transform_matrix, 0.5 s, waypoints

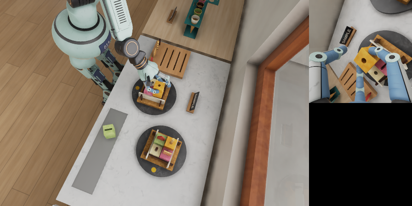R 488 -246 979, 61 2 -79, -79 -2 -61, 53, tips 0 -42 147, 28 14 149, -27 14 149. Base. Camera 556 -676 1734, -8 40 -91, 94 34 7
matrix: 0.028 -0.789 0.614 0.488 -1.000 -0.016 0.025 -0.246 -0.010 -0.614 -0.789 0.979; gripper: 0.053; thumb: 0.000 -0.042 0.147; index: 0.028 0.014 0.149; middle: -0.027 0.014 0.149
base: 0.000 0.000 0.000

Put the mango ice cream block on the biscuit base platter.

matrix: 0.029 -0.789 0.613 0.487 -1.000 -0.017 0.025 -0.248 -0.009 -0.614 -0.790 0.959; gripper: 0.039; index: 0.017 0.011 0.147; middle: -0.018 0.011 0.147
